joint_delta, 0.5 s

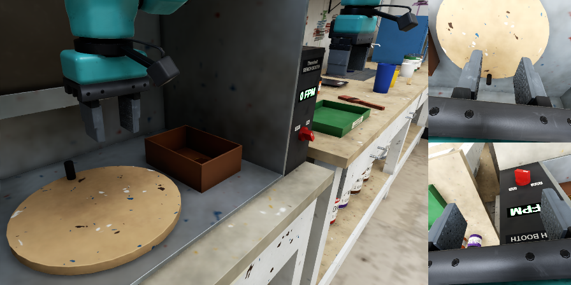R joints -9 23 86 -21 75 15, 614 -302 255, 0 0 -100, 0 100 0, 94. L joints -14 42 67 -21 75 21, 738 195 202, 5 0 -100, -2 100 0, 42. Camera 369 362 346, 64 -65 -40, -71 -71 2

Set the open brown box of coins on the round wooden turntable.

L456608410487465563500
